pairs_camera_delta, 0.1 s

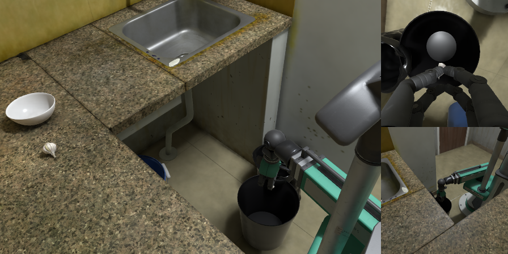R 301 221 1363, 5 71 70, -45 64 -62, 0, tips 18 -8 147, 18 6 147, -18 6 147, -18 -6 147. Camera 1522, -8 -71 -70

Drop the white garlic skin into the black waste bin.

position x=+2 y=+20 z=+20 rotation rx=+0.0 ry=-0.1 rz=+0.1 thumb thumb_x=+0 thumb_y=+5 thumb_z=-2 index index_x=+0 index_y=-8 index_z=-4 middle middle_x=+0 middle_y=-10 middle_z=-5 ring ring_x=+0 ring_y=+9 ring_z=-4
